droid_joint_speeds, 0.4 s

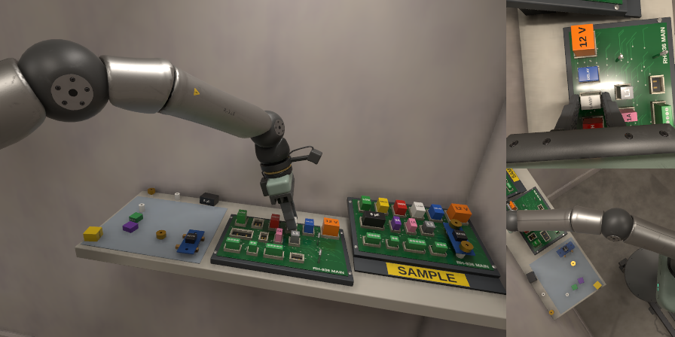R joints 8 60 10 52 -27 56 58, 784 -100 41, 22 -26 -94, -75 -66 0, 34. Torso joints 509. Base. Camera 323 -486 401, 61 70 -37, 77 -63 6

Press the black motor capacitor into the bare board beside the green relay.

[0.03, -0.15, 0.05, 0.12, 0.05, -0.03, 0.13, 0.70, 0.002, 0.000, 0.000, 0.000]
